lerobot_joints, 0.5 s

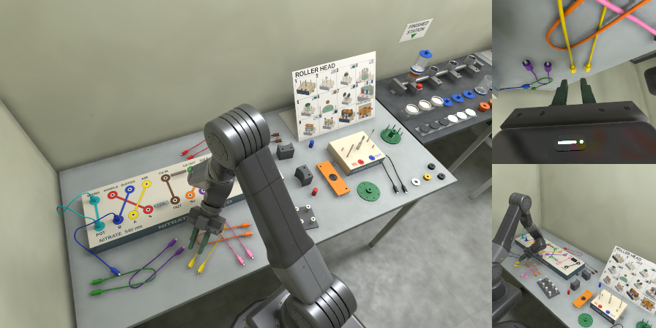R joints -3 53 92 47 67 33, 424 124 60, -34 66 -67, -89 -46 0, 24. Torso joints 485. Base. Camera 58 265 1009, 45 -40 -80, -61 -79 5
{"j1.pos": -2.8, "j2.pos": 53.2, "j3.pos": 92.5, "j4.pos": 46.9, "j5.pos": 67.4, "j6.pos": 33.4, "grip.pos": 22, "t1.pos": 485.1, "forward.pos": 0.0, "left.pos": 0.0, "turn_left.pos": 0.0}

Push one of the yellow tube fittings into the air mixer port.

{"j1.pos": -6.0, "j2.pos": 58.2, "j3.pos": 93.4, "j4.pos": 51.7, "j5.pos": 62.2, "j6.pos": 30.1, "grip.pos": 22, "t1.pos": 485.1, "forward.pos": -0.1, "left.pos": 0.0, "turn_left.pos": 0.0}
